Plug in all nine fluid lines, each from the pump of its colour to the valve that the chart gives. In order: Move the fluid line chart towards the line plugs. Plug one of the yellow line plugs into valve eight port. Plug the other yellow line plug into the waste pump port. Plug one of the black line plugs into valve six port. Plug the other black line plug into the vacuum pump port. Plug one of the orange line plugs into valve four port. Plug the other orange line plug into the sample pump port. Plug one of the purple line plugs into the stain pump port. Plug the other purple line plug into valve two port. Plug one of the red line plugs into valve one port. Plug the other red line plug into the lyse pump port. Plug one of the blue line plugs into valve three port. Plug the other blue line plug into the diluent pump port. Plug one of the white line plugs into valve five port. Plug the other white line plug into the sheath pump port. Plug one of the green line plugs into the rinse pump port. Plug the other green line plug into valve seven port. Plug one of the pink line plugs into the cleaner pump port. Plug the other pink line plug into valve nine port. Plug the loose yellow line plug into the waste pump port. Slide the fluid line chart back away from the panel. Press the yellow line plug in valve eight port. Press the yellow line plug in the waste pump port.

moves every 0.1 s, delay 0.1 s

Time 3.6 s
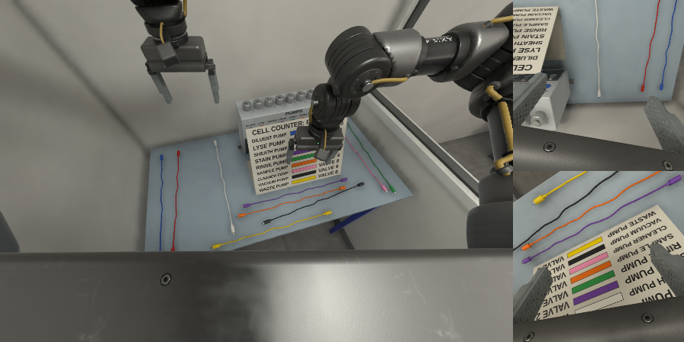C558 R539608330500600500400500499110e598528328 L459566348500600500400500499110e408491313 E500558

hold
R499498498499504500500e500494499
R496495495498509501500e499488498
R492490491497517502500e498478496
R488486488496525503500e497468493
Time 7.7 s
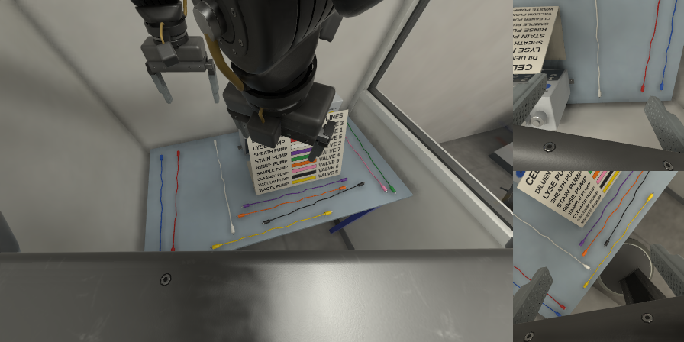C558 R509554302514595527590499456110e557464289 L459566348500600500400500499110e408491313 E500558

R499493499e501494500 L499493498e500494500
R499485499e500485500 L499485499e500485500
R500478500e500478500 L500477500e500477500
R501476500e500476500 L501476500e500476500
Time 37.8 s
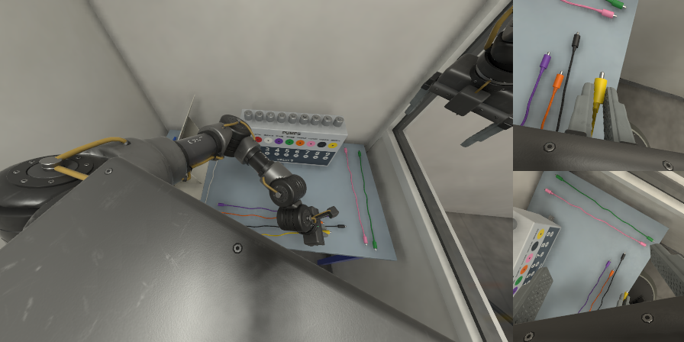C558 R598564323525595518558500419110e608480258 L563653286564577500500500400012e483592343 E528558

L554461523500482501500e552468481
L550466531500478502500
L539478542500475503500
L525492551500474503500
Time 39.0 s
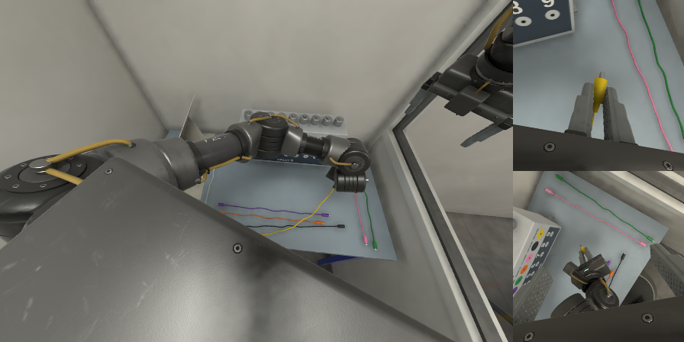C558 R598564323525595518558500419110e608480258 L584651341532581549583501445012e505582333 E528558

L475534557501473499500
L476531555502475498500
L481522543503481499500
L487514530503487499500
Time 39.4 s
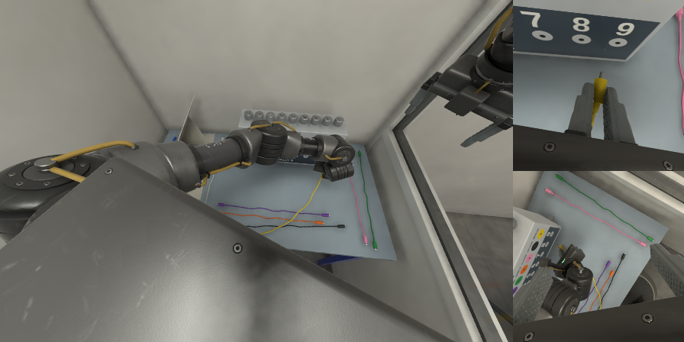C558 R598564323525595518558500419110e608480258 L575664363513581557598500478012e505586330 E528558

L493507515
hold
L499500502500500500500
hold
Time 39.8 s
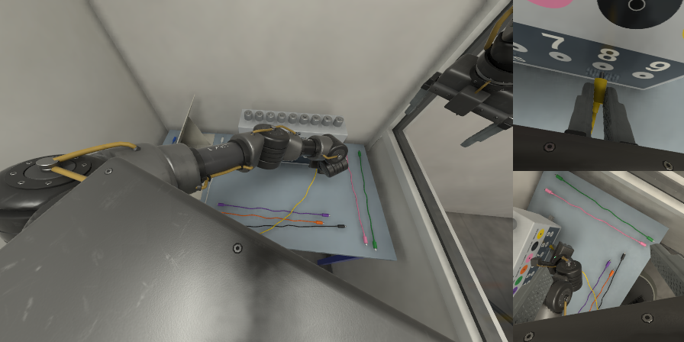C558 R598564323525595518558500419110e608480258 L571668371506580560599500490012e507587328 E528558

hold
hold
hold
hold
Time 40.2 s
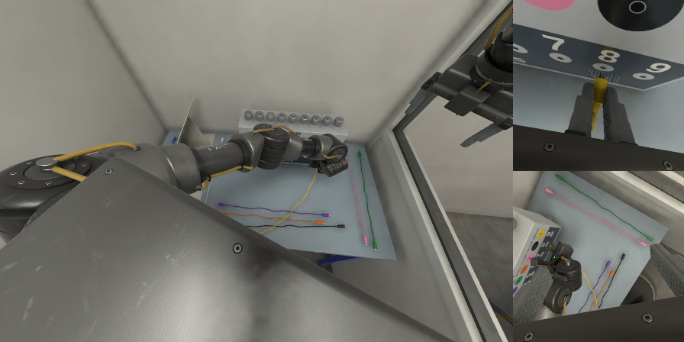C558 R598564323525595518558500419110e608480258 L572668371506580560599500490012e507587328 E528558

hold
hold
hold
L500501500
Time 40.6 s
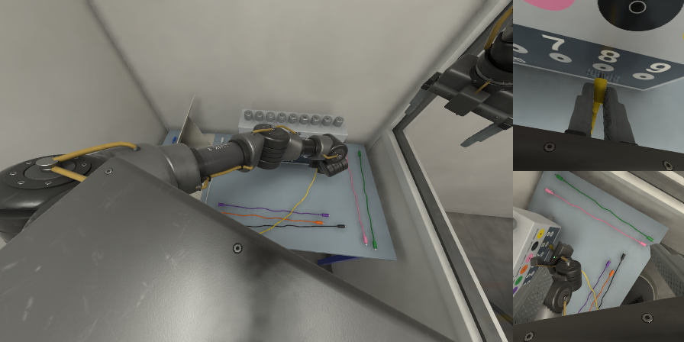C558 R598564323525595518558500419110e608480258 L572668371506580560599500490012e507587328 E528558

L500502500
L500502502
L500501504
L500500506
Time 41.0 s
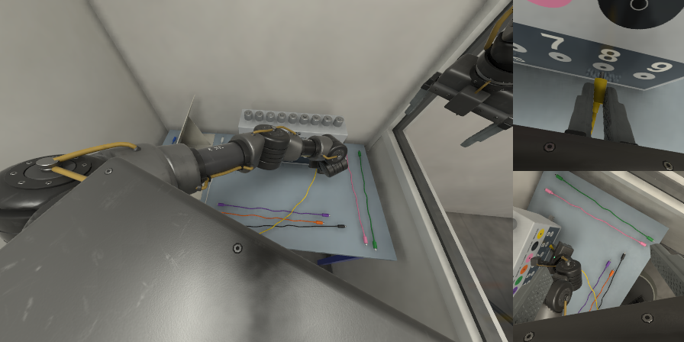C558 R598564323525595518558500419110e608480258 L572669371506580560599500490012e507587327 E528558

L500499506
L500499506
L500500507
L501500508
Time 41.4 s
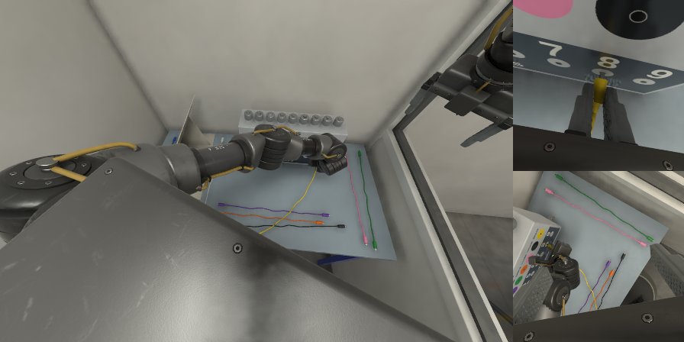C558 R598564323525595518558500419110e608480258 L572669373506580560599500490012e508587327 E528558

L501500510
L501500511
L501499513
L501499515
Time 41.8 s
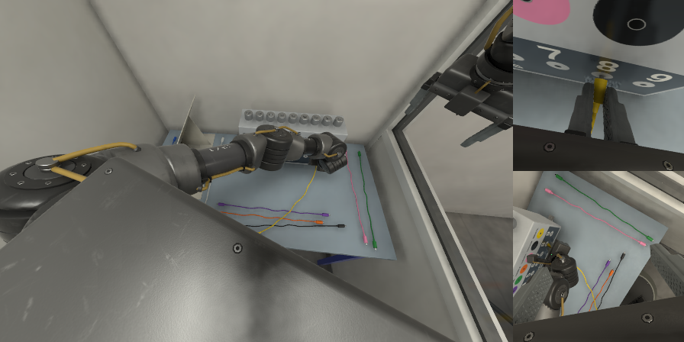C558 R598564323525595518558500419110e608480259 L572669374506581559599500490012e509586327 E528558

L501500516
L500502502500500500500
L500501502501500499500
hold
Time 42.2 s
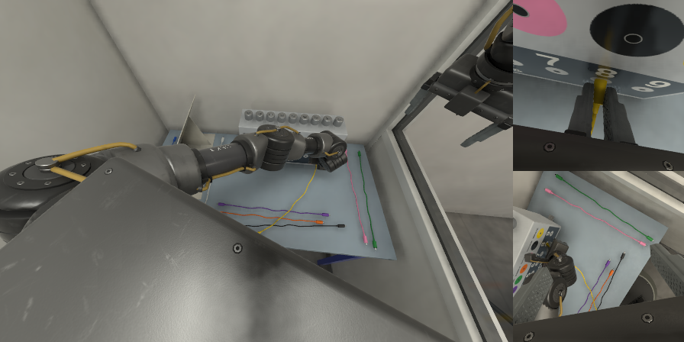C558 R598564323525595518558500419110e608480259 L572668376506581558599500490012e510586327 E528558

hold
hold
hold
hold
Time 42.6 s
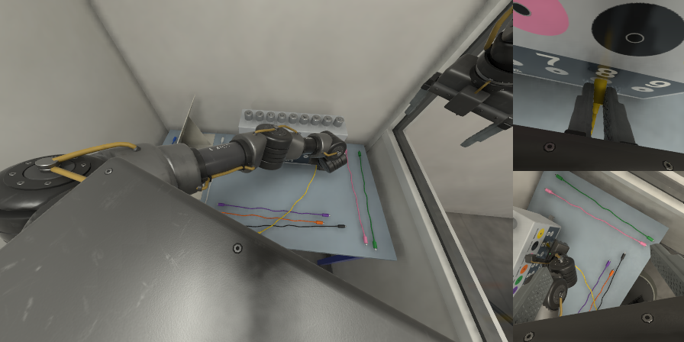C558 R598564323525595518558500419110e608480258 L572668375507581559599500490012e509586327 E528558

L500501501502500500500
L499501499
L499501498501500500500
hold
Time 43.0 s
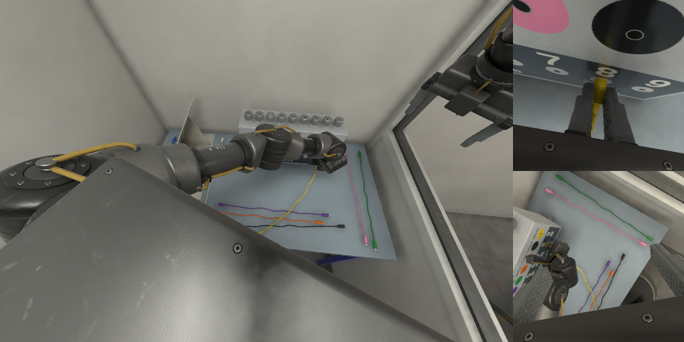C558 R598564323525595518558500419110e608480258 L572668375507579560599500490012e508586327 E528558

hold
hold
L500500500500500500500
hold
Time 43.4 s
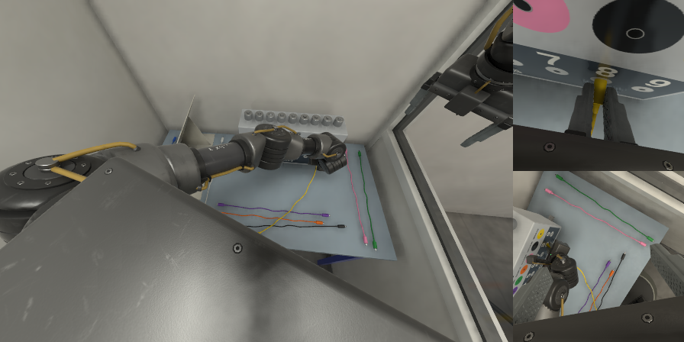C558 R598564323525595518558500419110e608480258 L572668375507579561599500490012e508586327 E528558

hold
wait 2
L500500500500500500513
hold
hold
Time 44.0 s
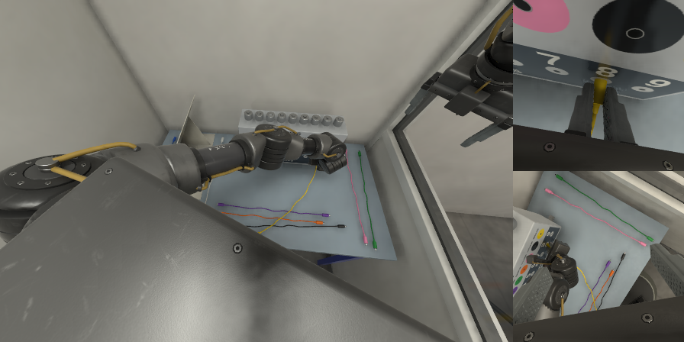C558 R598564323525595518558500419110e608480258 L572668375507579561599500490012e508586327 E528558

hold
hold
hold
R498502500500498500500 L499497496
R494508500501494499500 L498491491499500500500
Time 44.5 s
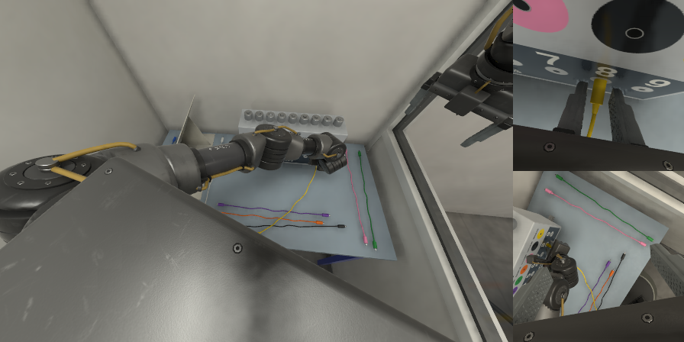C558 R598564323525595518558500419110e608480258 L572668375507579561599500490025e508586327 E528558

R488518501502486498500 L494485489498501501500
R481529503502477497500 L484481493496503501500
R475537504503470498500 L471480498493505502500
R470542504503467498500 L456481503491508502500
